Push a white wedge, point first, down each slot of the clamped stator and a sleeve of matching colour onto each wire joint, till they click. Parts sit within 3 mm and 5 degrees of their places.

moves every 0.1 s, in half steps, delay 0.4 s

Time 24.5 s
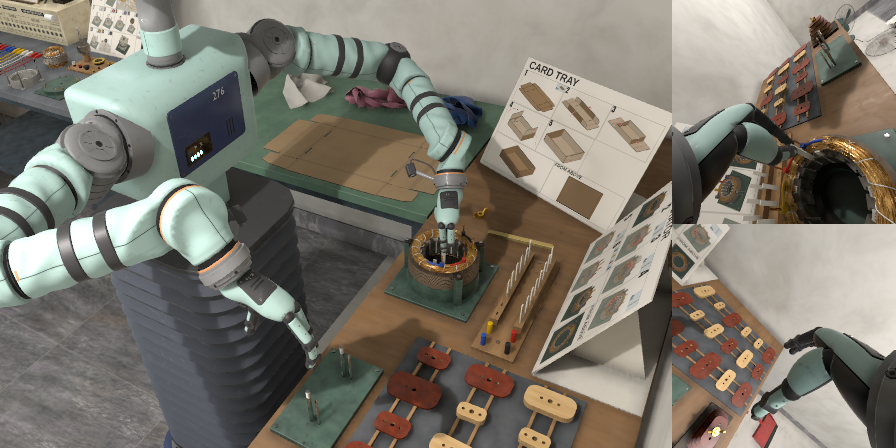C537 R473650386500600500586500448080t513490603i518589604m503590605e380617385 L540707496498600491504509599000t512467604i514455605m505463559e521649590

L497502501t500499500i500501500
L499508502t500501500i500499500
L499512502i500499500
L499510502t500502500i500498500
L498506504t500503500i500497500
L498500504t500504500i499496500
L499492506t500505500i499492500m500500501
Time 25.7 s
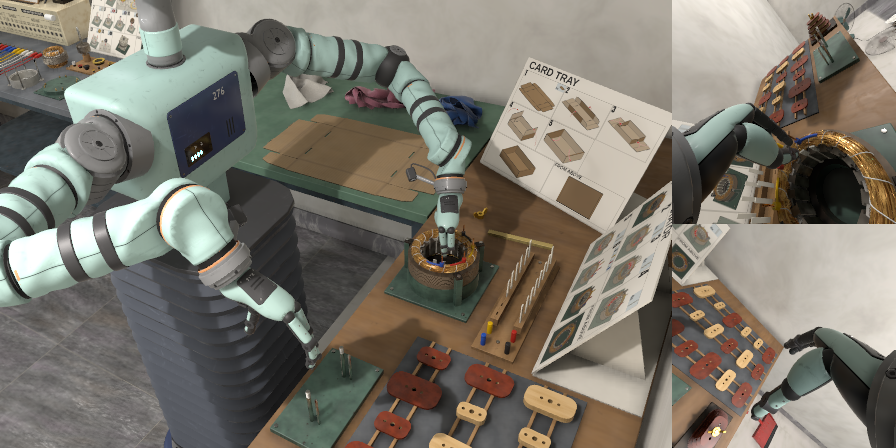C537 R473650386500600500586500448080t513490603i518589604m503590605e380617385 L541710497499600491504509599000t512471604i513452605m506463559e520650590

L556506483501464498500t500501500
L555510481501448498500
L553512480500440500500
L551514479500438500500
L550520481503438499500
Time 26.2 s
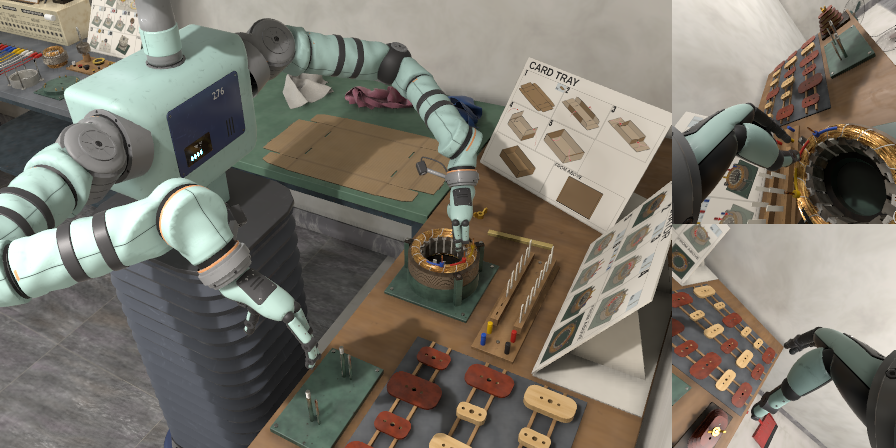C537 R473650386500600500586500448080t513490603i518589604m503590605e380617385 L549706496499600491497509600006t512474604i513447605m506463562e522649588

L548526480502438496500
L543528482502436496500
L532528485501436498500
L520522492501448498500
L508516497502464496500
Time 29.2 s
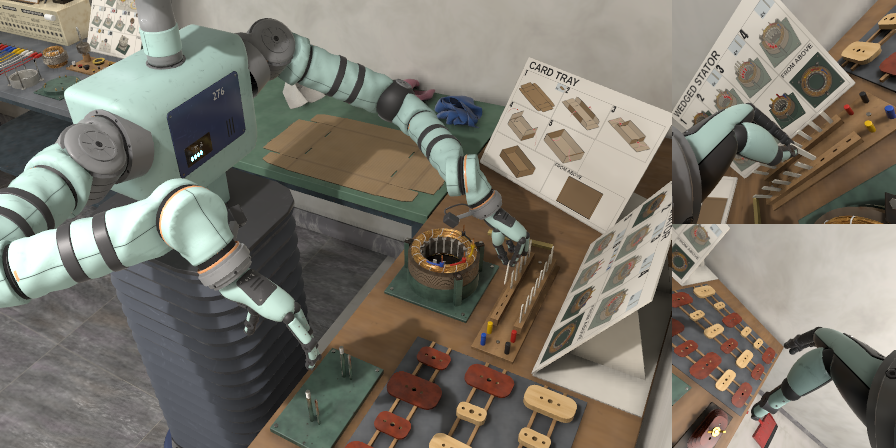C537 R473650386500600500586500448080t513490603i518589604m503590605e380617385 L571709488506600497412507547000t513467604i514456606m506463560e521661569

L426480543501542503500e488462568
L425502538501544503500
L437524522501544503500
L458542503499542502500
L479542494499534502500
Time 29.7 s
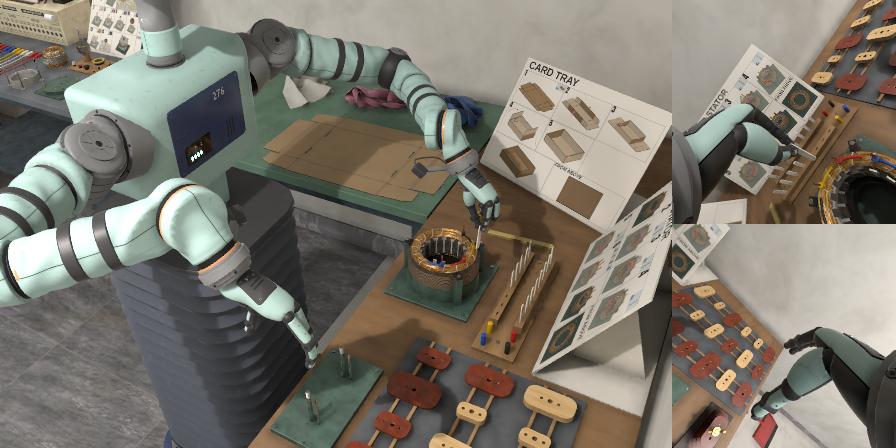C537 R473650386500600500586500448080t513490603i518589604m503590605e380617385 L558695496505600495430507571000t513467604i514456606m506463559e521651587

L494532490499524502500
L499516493500514500500
hold
hold
hold
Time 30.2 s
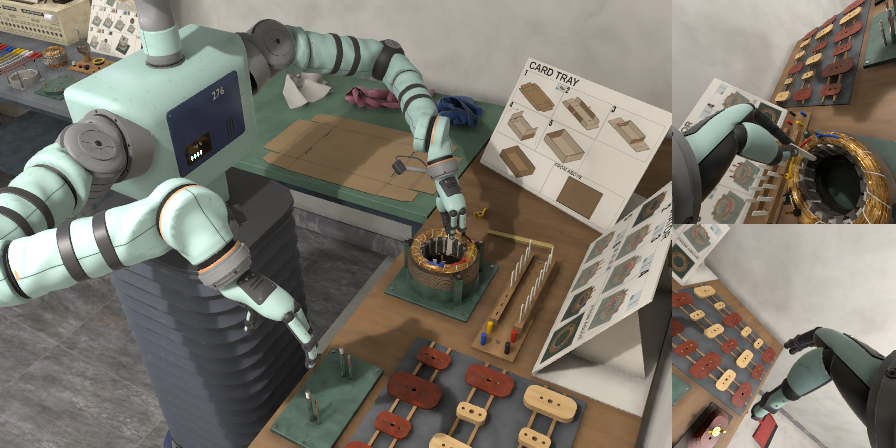C537 R473650386500600500586500448080t513490603i518589604m503590605e380617385 L544703500502600494464507593000t513467604i514456606m506463559e518649595

hold
L500498500
L499498497496502500500
L499496497490504497500
L500496500490504497500
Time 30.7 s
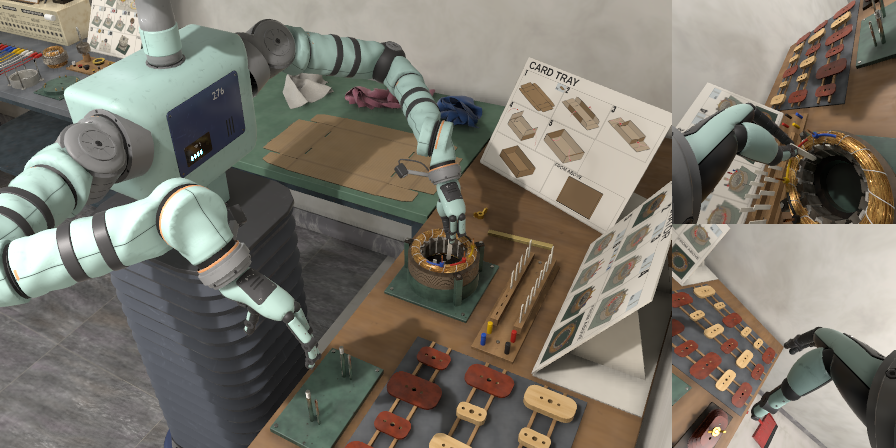C537 R473650386500600500586500448080t513490603i518589604m503590605e380617385 L544704499502600494468507594000t513467604i514456606m506463559e518650594

L498496499492502498500
L500500496495500497500
L501502494
L501504494
L499504493
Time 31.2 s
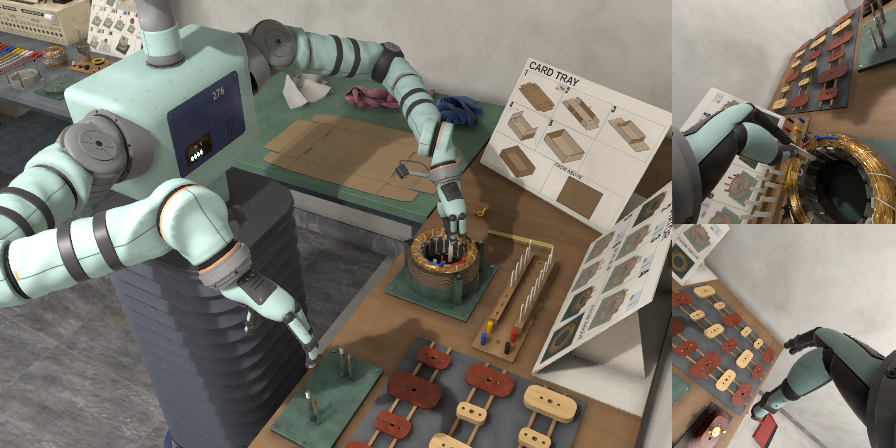C537 R473650386500600500586500448080t513490603i518589604m503590605e380617385 L545704498503599488470512595000t513467604i514456606m506463559e518651595

L498502495
L499504497
L499506502
L497506505
L497502505
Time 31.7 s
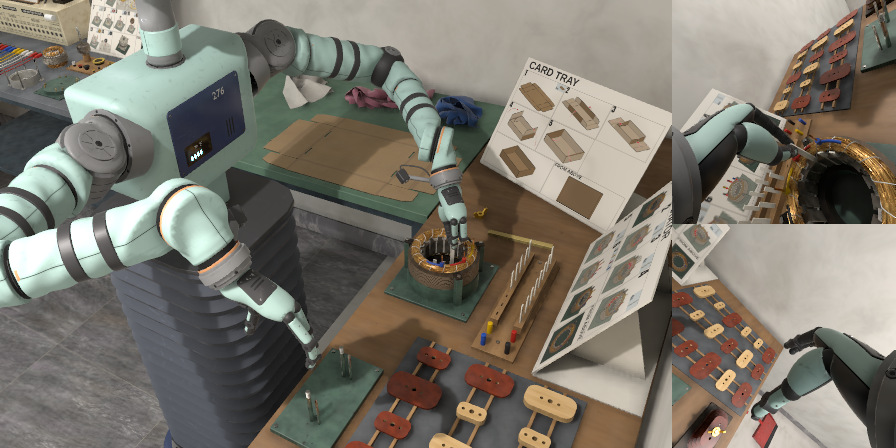C537 R473650386500600500586500448080t513490603i518589604m503590605e380617385 L545705496504599487470514594000t513467604i514456606m506463559e517652594

hold
hold
L499510502t500498499
L499522502t500499500i500501500
L497524501t500501500i500499500
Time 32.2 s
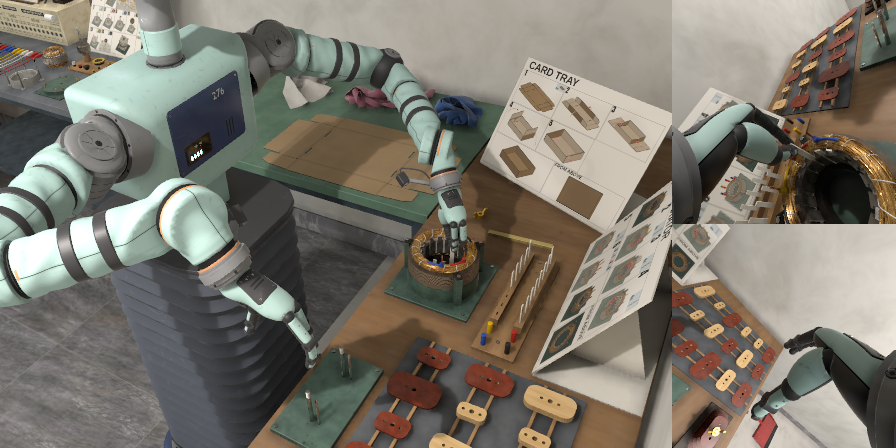C537 R473650386500600500586500448080t513490603i518589604m503590605e380617385 L545707497504599487470514594000t513467604i514456606m506463559e517653594

L497520501t500501500i500499500
L498510504t500502500i500498500
L498498504t500502500i499496500
L499488502t500505500i499491500
L502480501t500505500i498485500m500500502
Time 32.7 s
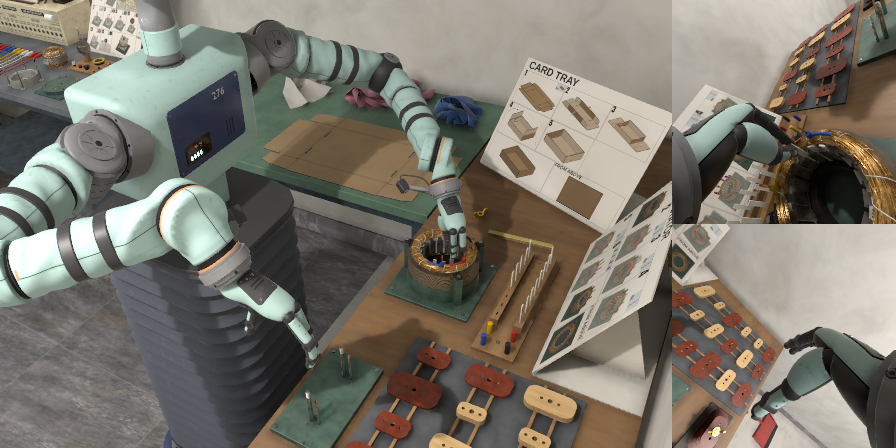C537 R473650386500600500586500448080t513490603i518589604m503590605e380617385 L545712496504599487470514594000t513468604i514455606m506463559e516656593

L512470499i499491498
L526466498i500496499
L547478497500490500500i500501500m500500501
L562494493502478501500
L567506492503464504500i500501500
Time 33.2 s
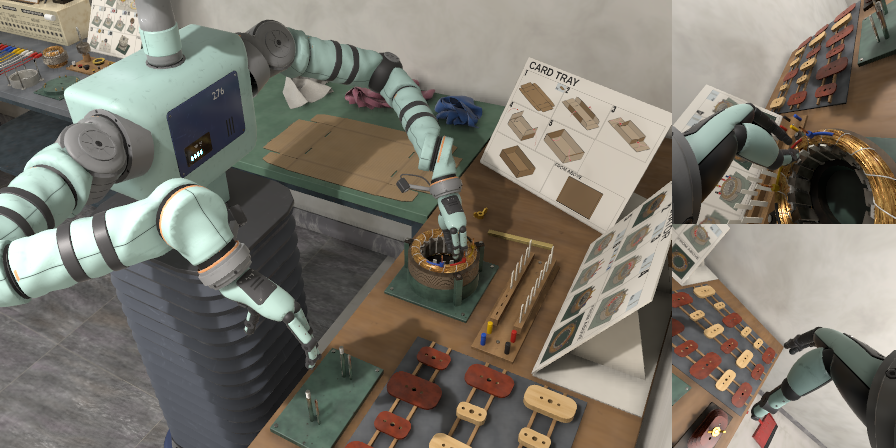C537 R473650386500600500586500448080t513490603i518589604m503590605e380617385 L546710497504599487470514594005t513473604i513447606m506463560e516655593

L569514493504452502500i500501500
L566524493504446502500
L562528493504446502500
L550530494504446500500
L537530494504446500500
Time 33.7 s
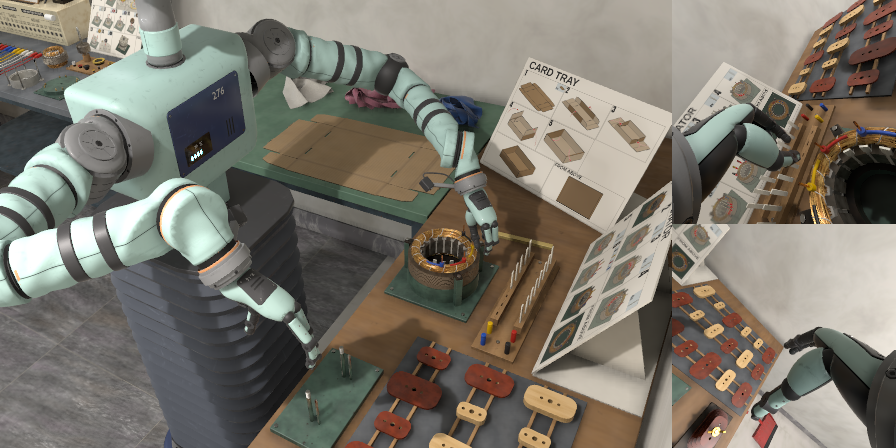C537 R473650386500600500586500448080t513490603i518589604m503590605e380617385 L561709495504599489451512586007t513474604i513446605m506463562e520654588

L521526497504456500500
L509518500503472499500
L502510501501486498500
hold
hold
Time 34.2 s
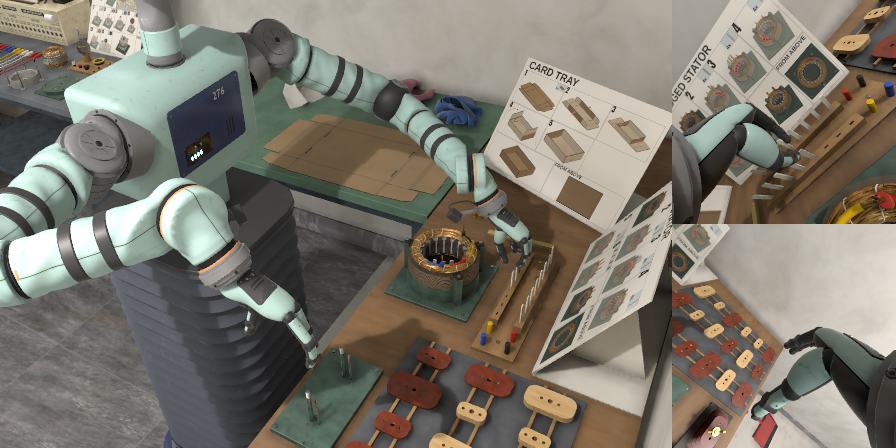C537 R473650386500600500586500448080t513490603i518589604m503590605e380617385 L575716493505600495417507556007t513474604i513447605m506463562e519663574

hold
L497508501t500495500i501505500
L497520501
L497518501i500506500
L498510504t500496500i500506500
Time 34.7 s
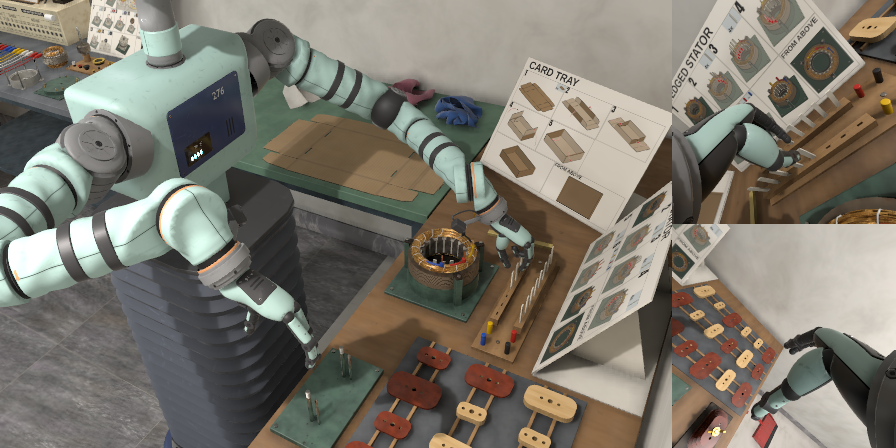C537 R473650386500600500586500448080t513490603i518589604m503590605e380617385 L576719493506600497411506545007t513474604i513447605m506463562e518666570

Lt500496500i500506500
Lt500496500i501506499
Lt500496500
Lt500498499i501504499
Lt500497499m500500499
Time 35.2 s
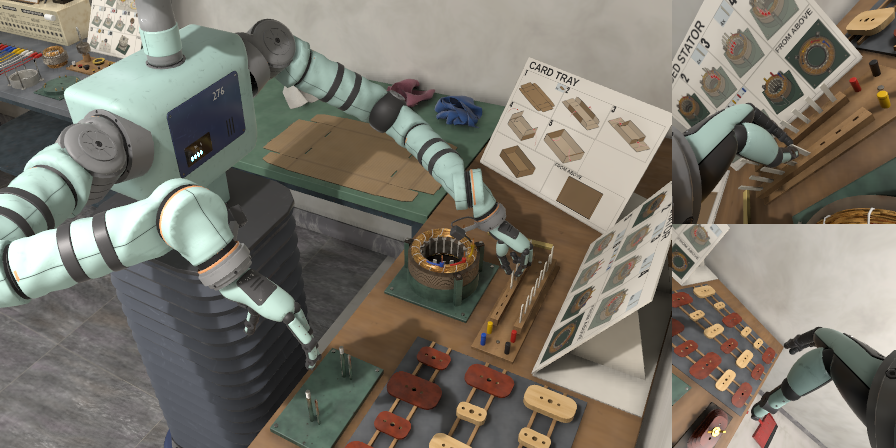C537 R473650386500600500586500448080t513490603i518589604m503590605e380617385 L576724493506600497411506545000t513469604i513453606m506463562e517668569

Lm500500498
L499486502
L499470502
L497452501
L495434502
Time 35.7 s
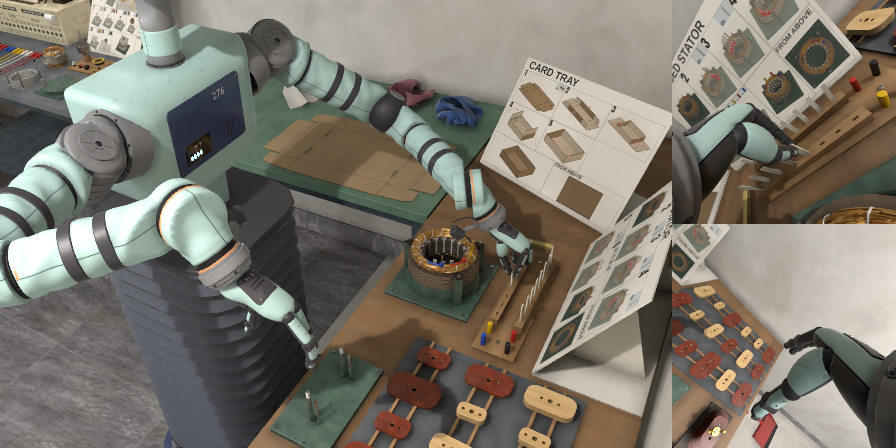C537 R473650386500600500586500448080t513490603i518589604m503590605e380617385 L576724493506600497411507545000t513467605i514456606m506463561e517668569

L483420507500504500500
L468414510500510500500e514464534
L450424515500518500500
L432440519501524503500
L418466523501526503500
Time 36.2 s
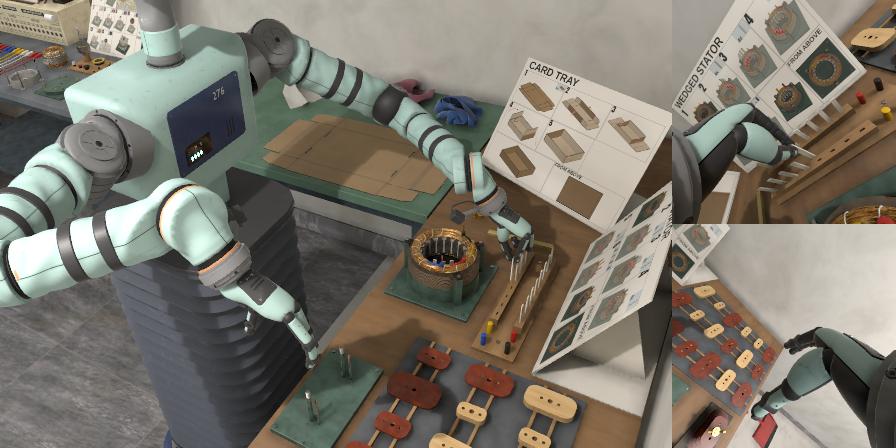C537 R473650386500600500586500448080t513490603i518589604m503590605e380617385 L575712493506600497411507545000t513468605i514456606m506463560e518665572

L413490525501526503500
L426514523499526502500
L444532517499526502500
L468534510502520501500
L487528504502514501500
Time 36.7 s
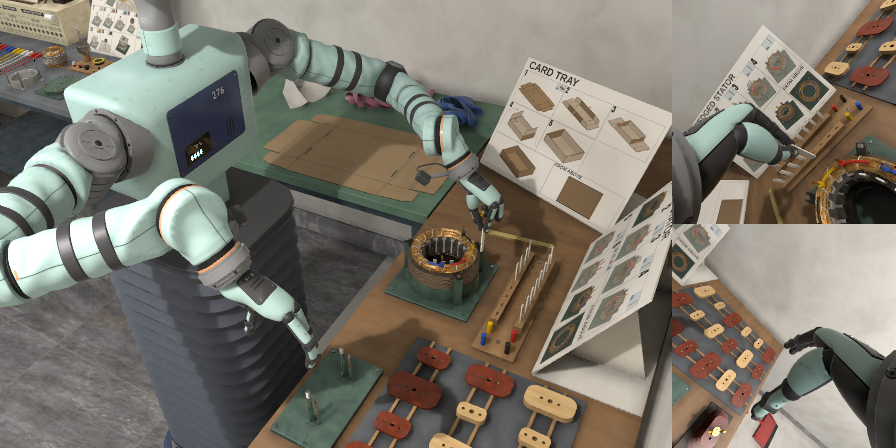C537 R473650386500600500586500448080t513490603i518589604m503590605e380616385 L560697497506600496420507559000t513468605i514456606m506463560e519657585

L495514502499508502500t501497499m500500499
L497502501
hold
hold
hold
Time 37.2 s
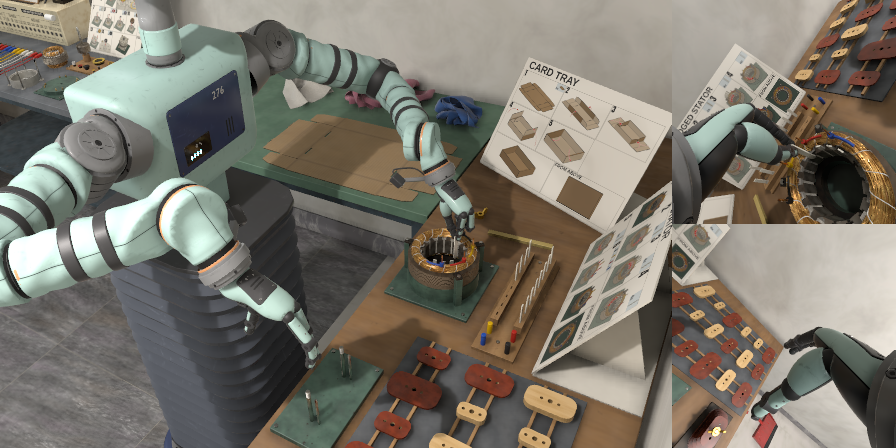C537 R473650386500600500586500448080t513490603i518589604m503590605e380617385 L547704501504600495434506575000t513468605i514456606m506463560e515659593

L503496499498496499500
L506494496498492499500
L505498494
L504500493
L503502495
L502504496
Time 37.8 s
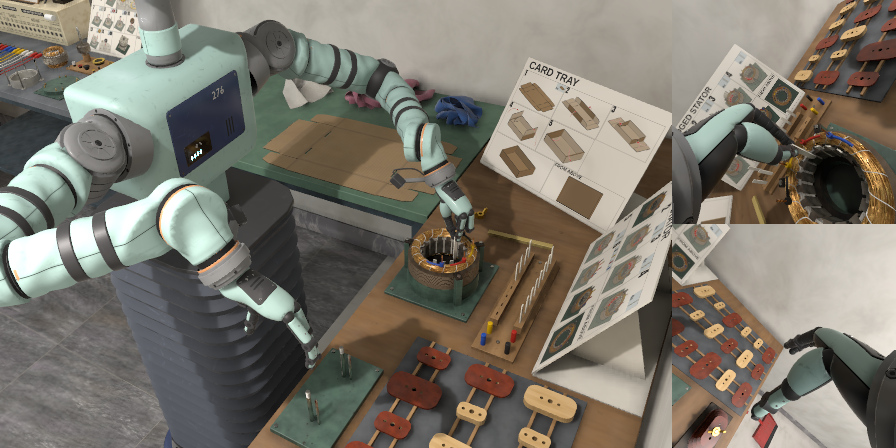C537 R473650386500600500586500448080t513490603i518589604m503590605e380617385 L548704500504600494433507574000t513468605i514456606m506463559e514659593

L502504496
L502504496
L499504502
L497506505
L497504505
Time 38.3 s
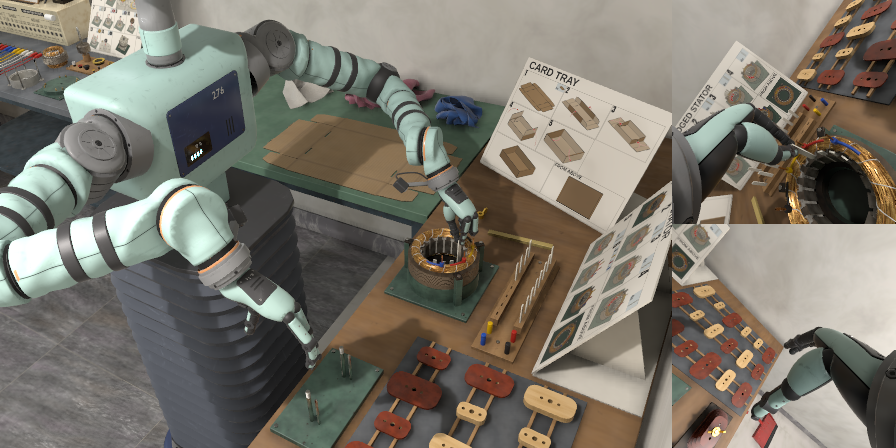C537 R473650386500600500586500448080t513490603i518589604m503590605e380617385 L549705498505600495432507573000t513468605i514456606m506463559e515661591

hold
hold
hold
L499502502t500499500i500501500
L499506502t500501500i500499500
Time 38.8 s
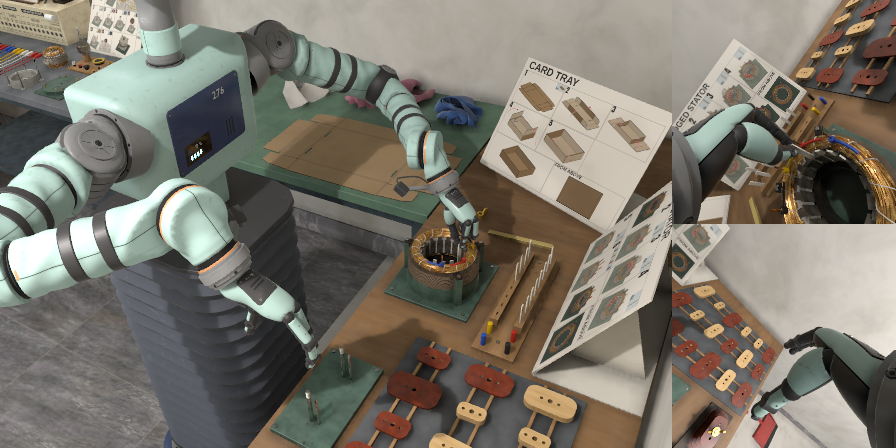C537 R473650386500600500586500448080t513490603i518589604m503590605e380617385 L549707498505600495432507573000t513468605i514456606m506463559e514662590

L497506501
L496506503t500502500i500498501
L495502504t500502500i499496501
L495498504t500503500i499494501
L496486507t500506500i499491500m500500501
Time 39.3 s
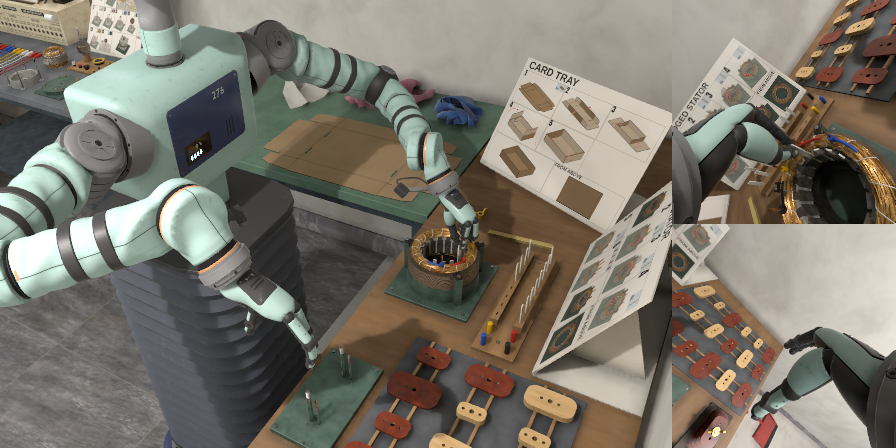C537 R473650386500600500586500448080t513490603i518589604m503590605e380617385 L549708498505600494432507573000t513468605i514456606m506463559e514662590

L501478507t500504499i499493499m500500502
L521478504t500502500m500500503
L547484501500498500500
L568500499500494500500
L579516500500488500500
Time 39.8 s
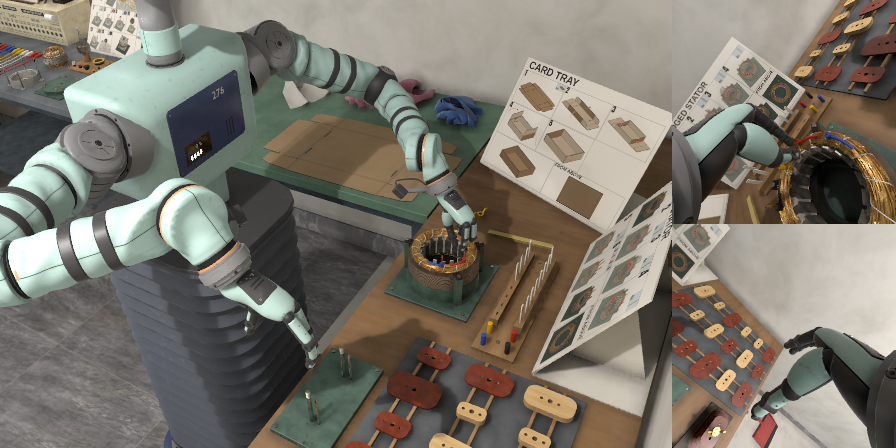C537 R473650386500600500586500448080t513490603i518589604m503590605e380617385 L549708499505600494432507573002t513472605i514452606m506463559e513662591

L582526502501478498500
L579532500501470498500
L564536499500468500500
L547536499501470498500
L529530501501476498500
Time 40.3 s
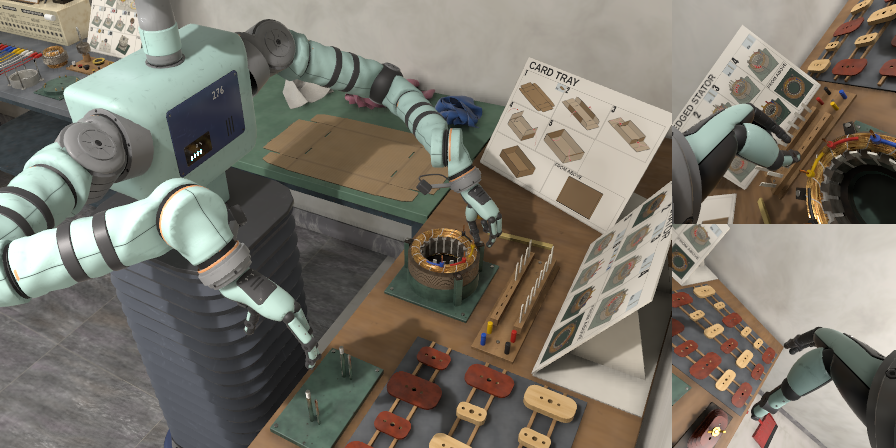C537 R473650386500600500586500448080t513490603i518589604m503590605e380617385 L563708499504600495428507569007t513474605i513447605m506463562e517660587

L513522502499482497500
L504512502499490497500
hold
hold
L497508501t500495500i500503500
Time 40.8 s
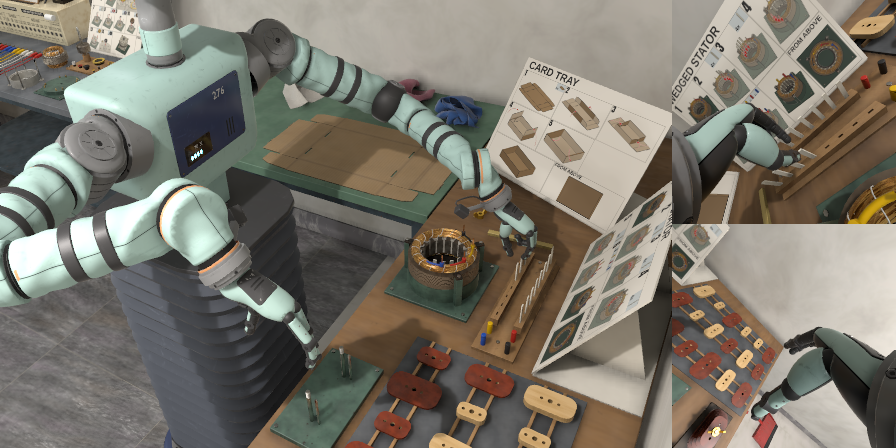C537 R473650386500600500586500448080t513490603i518589604m503590605e380616385 L579718499505600497413505548007t513474605i513447605m506463562e518665575

L497520501t500493500i500505500
L499518502
L499510502t500494499i501505500
Lt500494499i501505500
Li501505500
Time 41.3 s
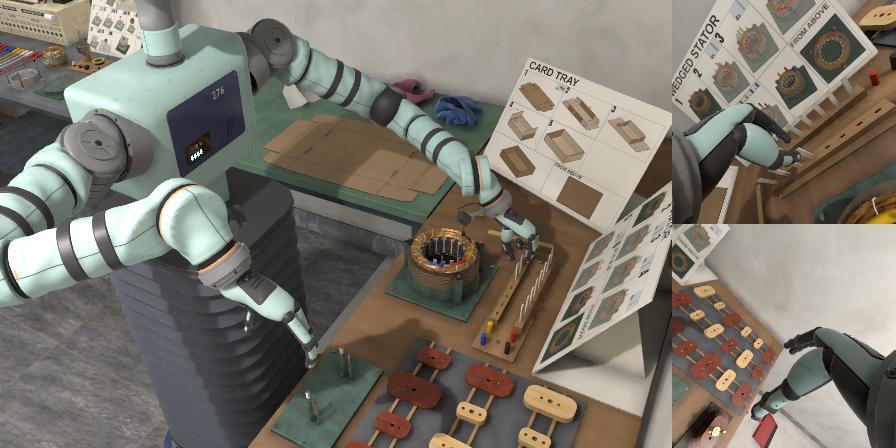C537 R473650386500600500586500448080t513490603i518589604m503590605e380616385 L580720499506600497411506544006t513474605i513447605m506463562e517667573

L499498502t500498500i500505500
Lt500499499i500503498m500500499
Li500503498m500500498
L497496501
L497484501t500497499i500501499m500500498
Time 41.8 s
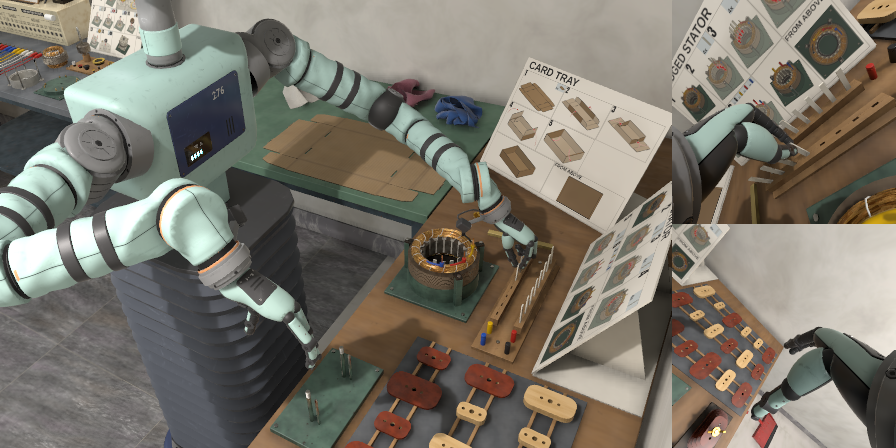C537 R473650386500600500586500448080t513490603i518589604m503590605e380616385 L580724499506600497411507544000t513466604i514453606m506463562e516668572

L498470504
L496452503
L492434503e515474514
L478420504
L461414507
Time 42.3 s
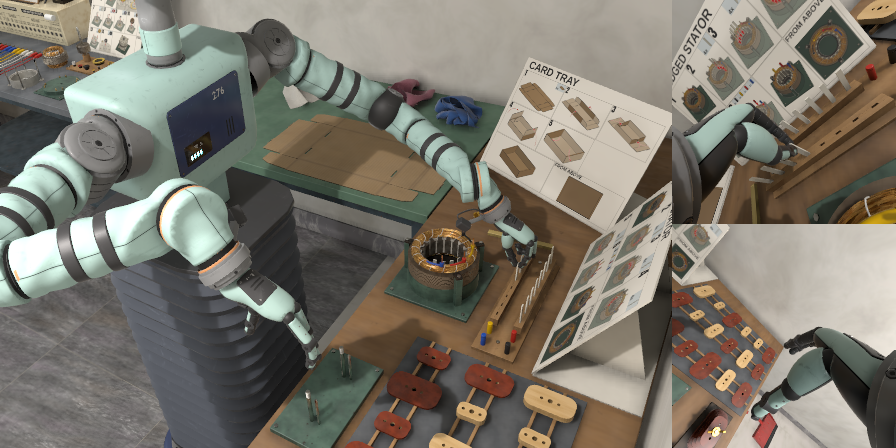C537 R473650386500600500586500448080t513490603i518589604m503590605e380616385 L580723499506600497411507544000t513466604i514454605m506463560e516668572

L442422508
L427438512
L414460515
L410486514
L425514511
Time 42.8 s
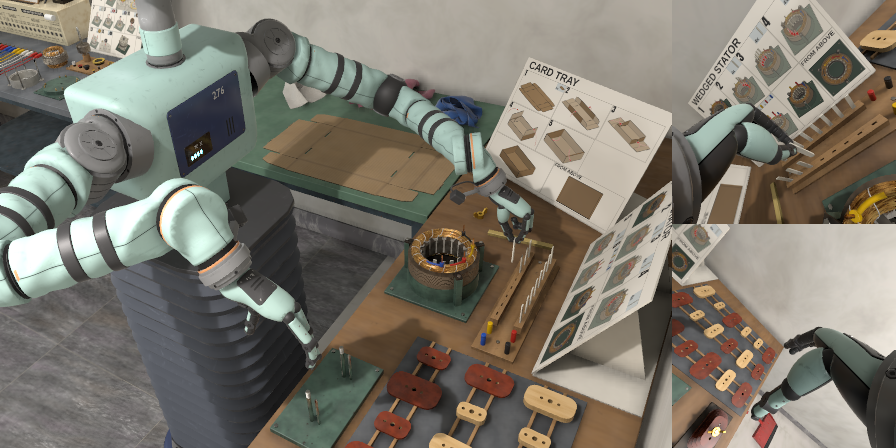C537 R473650386500600500586500448080t513490603i518589604m503590605e380616385 L575705500506600497411507544000t512465604i514454605m506463559e519662579

L447536507
L471538503
L489530503
L496516503
hold
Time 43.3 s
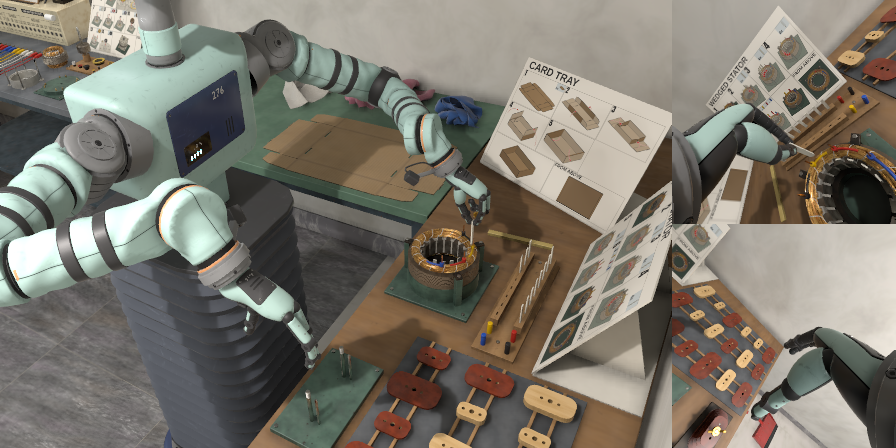C537 R473650386500600500586500448080t513490603i518589604m503590605e380616385 L553697503507600497411507544000t512465604i514454605m506463559e515662588

hold
hold
L499496502502500501500
L502496501504500500500
L504498497
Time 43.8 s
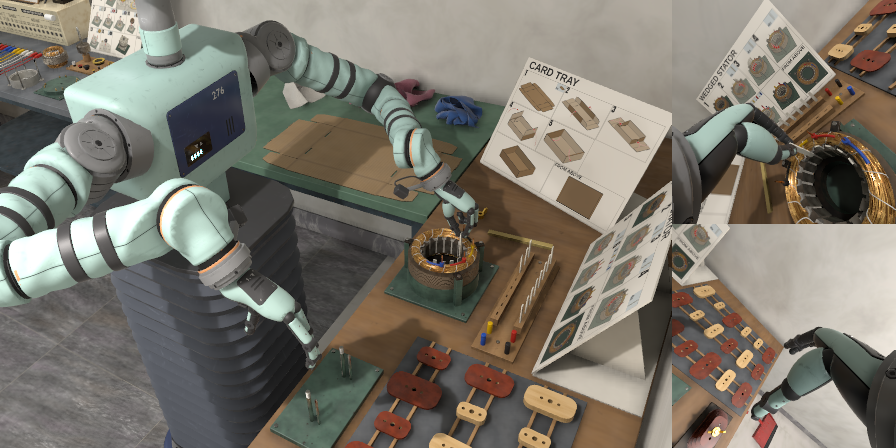C537 R473650386500600500586500448080t513490603i518589604m503590605e380617385 L550704503506600497411507544000t512465604i514454605m506463559e512666589

L505500496
L506502496
L505504498
L503504499
L503504499
L502504501
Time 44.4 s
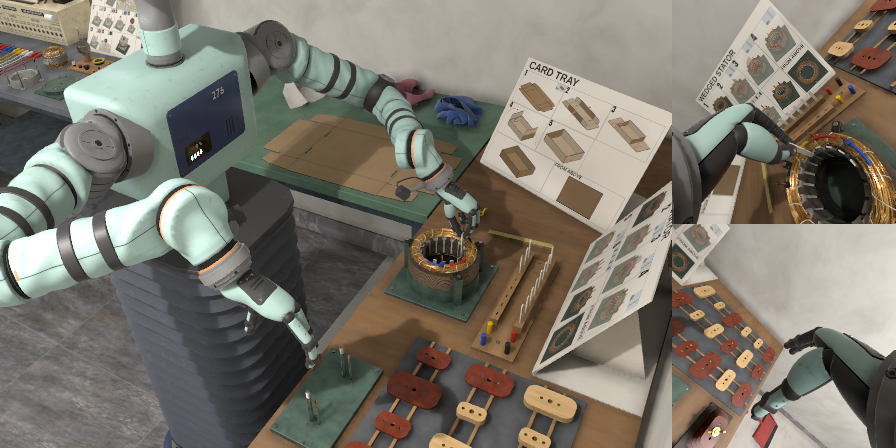C537 R473650386500600500586500448080t513490603i518589604m503590605e380617385 L551704502506600499411506544000t512465604i514454605m506463559e513666587

L498504504
L495504504e502498501
hold
hold
hold
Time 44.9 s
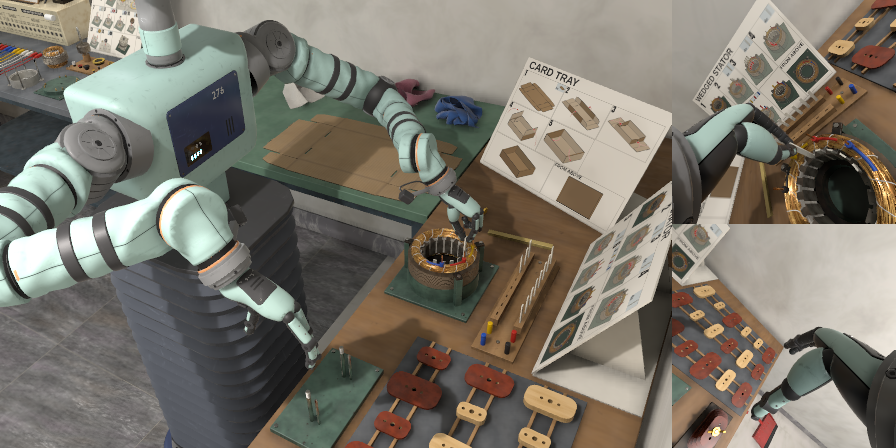C537 R473650386500600500586500448080t513490603i518589604m503590605e380617385 L552706502506600499411505545000t512465604i514454605m506463559e513667586

L497510501t501499500
L497522501i500501500
L498524504t500501500i500499500
L498520504
L497510501t500502500i500498500
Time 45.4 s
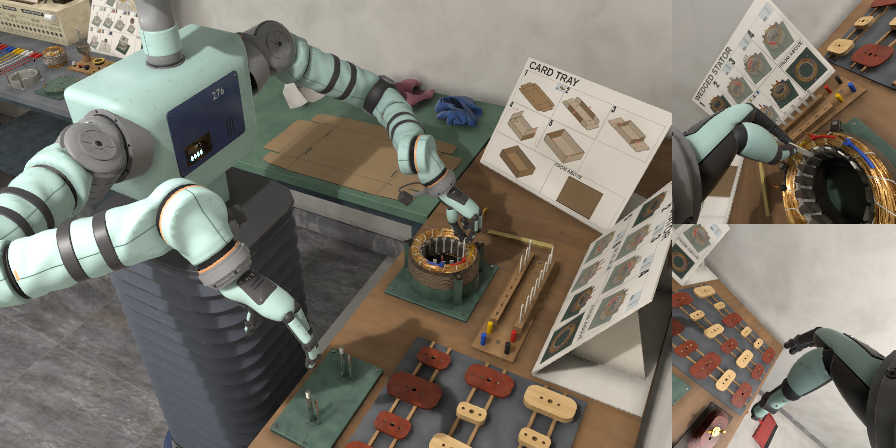C537 R473650386500600500586500448080t513490603i518589604m503590605e380617385 L552707502506600499411506544000t512465604i514454605m506463559e513666586

Lt500503500i500497500
L499484502t500505500i500496500
L504470502t500506500i499496500m500500501
L519460503t500505500m500500502
L540458505
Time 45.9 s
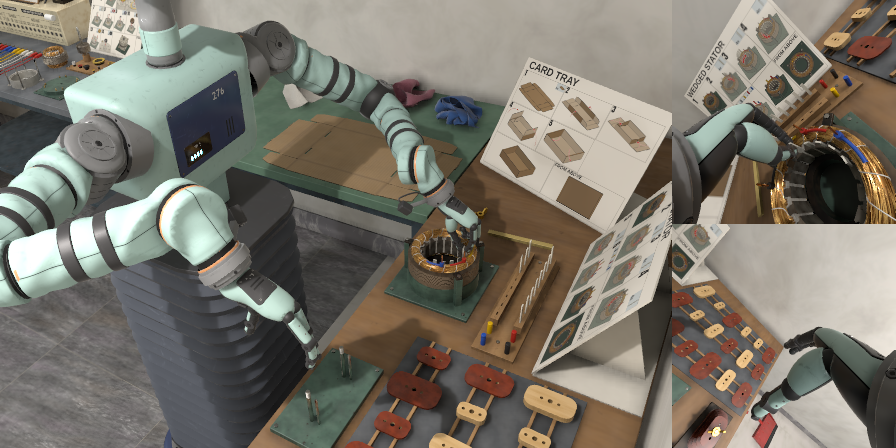C537 R473650386500600500586500448080t513490603i518589604m503590605e380617385 L551713502506600499411506544000t513467604i514452605m506463559e511669586

L567476509t500502500i500499500
L587498511m499500501
L592518509498500499500
L588534509
L570544509496500498500
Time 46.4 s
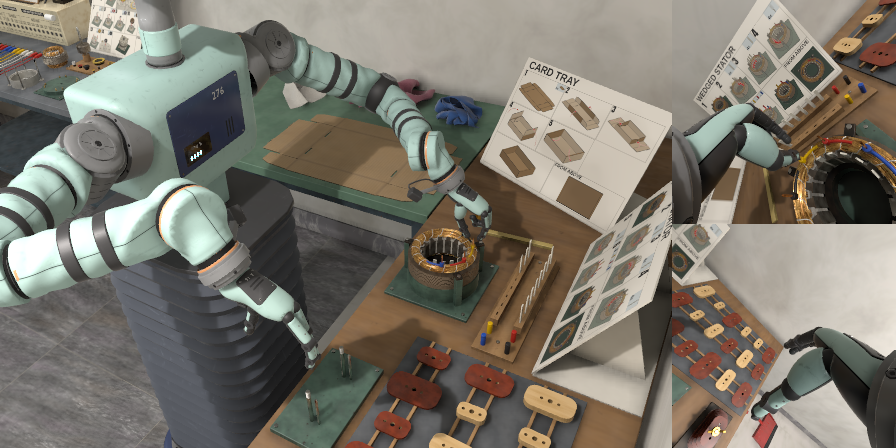C537 R473650386500600500586500448080t513490603i518589604m503590605e380617385 L558705502506600499411506545005t513473604i513448605m506463561e514665586

L549546509
L526540506
L510528503
L502514501
hold
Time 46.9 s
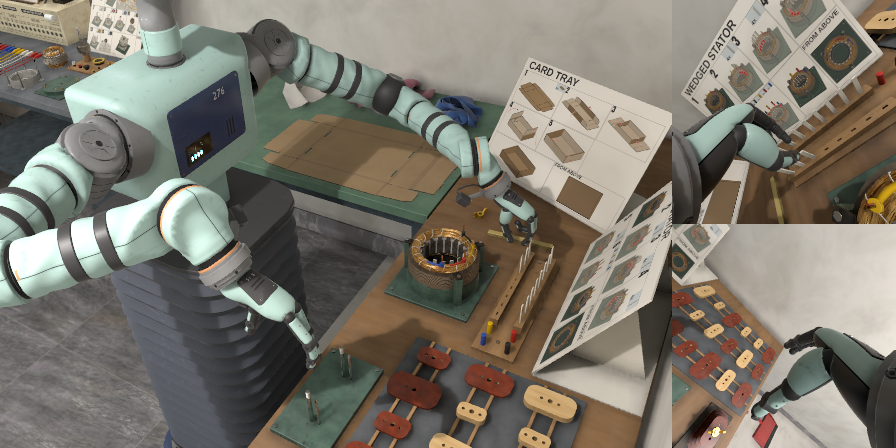C537 R473650386500600500586500448080t513490603i518589604m503590605e380617385 L581714505505600498411506544006t513474604i513447605m505463562e518663580

hold
L499498502
L499500502t500498500i500502500
L497510501t500496500i500504500
L496520503i500504500
L496518503t500496500i500505500
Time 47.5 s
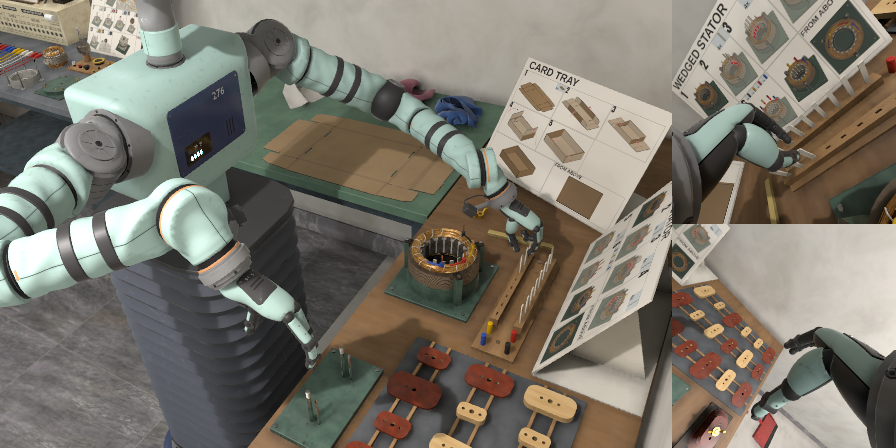C537 R473650386500600500586500448080t513490603i518589604m503590605e380617385 L583719505506600497411506544006t513474604i513447605m505463562e517665577

L499510502t500496500i501505500
L499504502i501505500
Lt500496500i501505499
Lt500496500
Lt500499500i500502500
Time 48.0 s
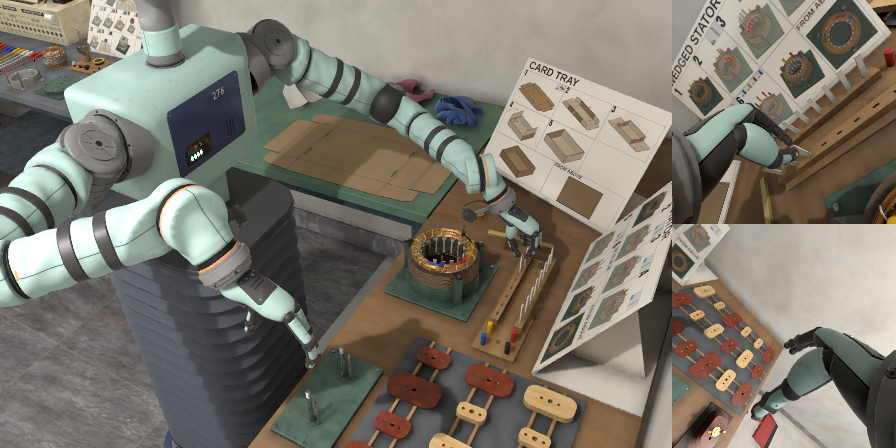C537 R473650386500600500586500448080t513490603i518589604m503590605e380617385 L583723505506600497411506544000t513470604i513451605m505463562e517666576

Lt500499499i500502500m500500499
L499494502t500498499i500503499m501500498
L499484502i501504499
L497470501t501496499m500500498
L495450502e512478513
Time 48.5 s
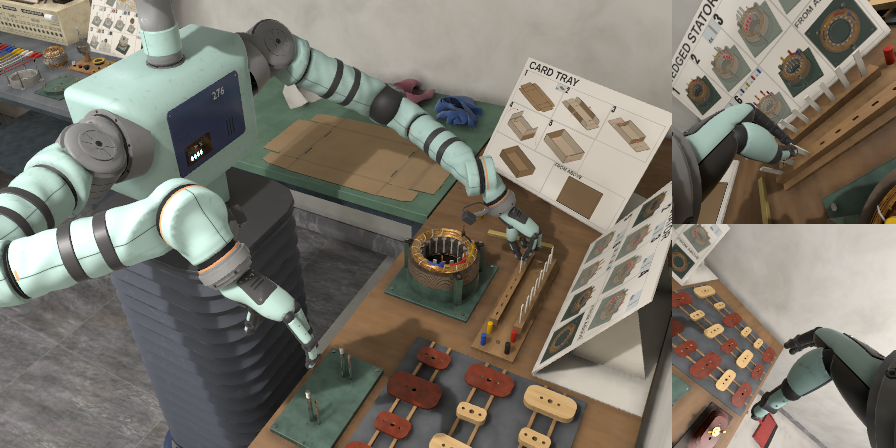C537 R473650386500600500586500448080t513490603i518589604m503590605e380617385 L583724505506600497411506544000t513467605i514456605m505463562e517666575

L490432502t501497499e513470518
L477418502500496500500e511472523
L461410502500492500500
L447412502499486502500
L437420504499480502500
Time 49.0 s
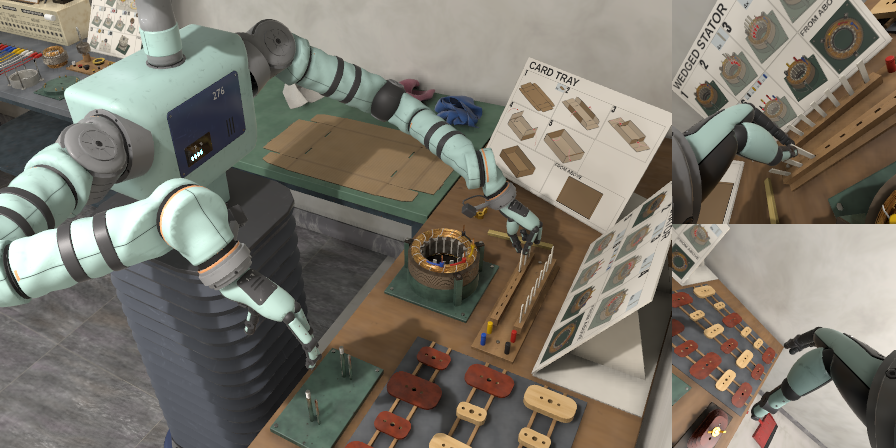C537 R473650386500600500586500448080t513490603i518589604m503590605e380617385 L583718505506600497411507544000t513467604i514456606m505463559e518664578

L426430505502478501500
L418448503502480501500
L416488502501480503500
L424528504501478503500
L449552503500478500500
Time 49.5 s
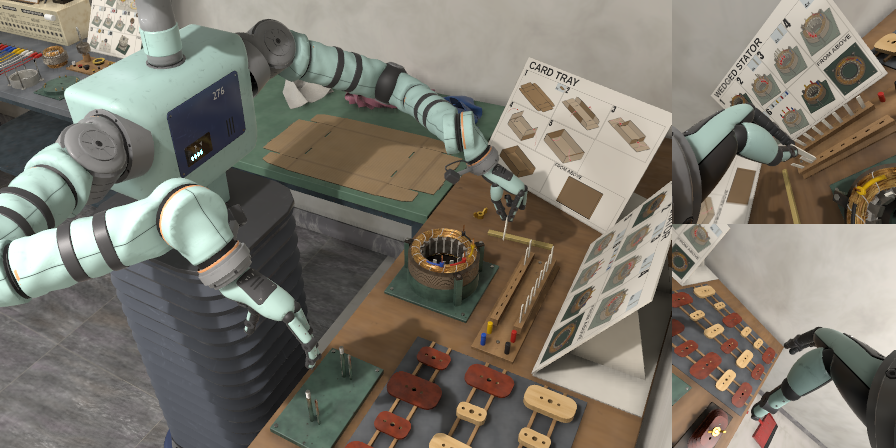C537 R473650386500600500586500448080t513490603i518589604m503590605e380617385 L572695506507600497406507535000t513468604i515457606m505463559e519658585

L472562502500480500500
L488550501502484501500
L496532500502490501500
L499516502
hold
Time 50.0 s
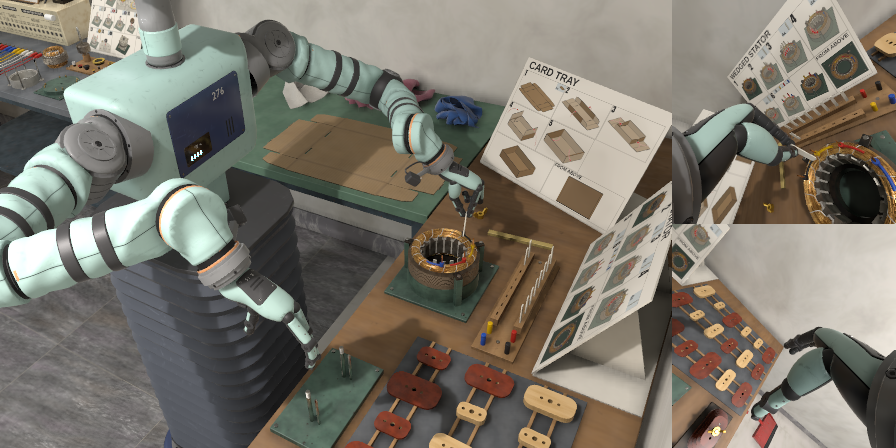C537 R473650386500600500586500448080t513490603i518589604m503590605e380617385 L552696506507600499401507515000t513468604i515457606m505463559e516663584

hold
hold
L499496502499498497500
L501496503498496495500
L503496504496494494500e501498498
